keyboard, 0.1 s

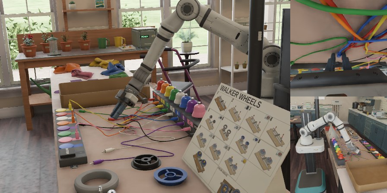R -160 485 1513, -59 70 -40, 56 0 -83, 18. Base. Camera 1302, -1 26 97, 100 4 0

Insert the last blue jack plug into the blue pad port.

> d1 f1 w1
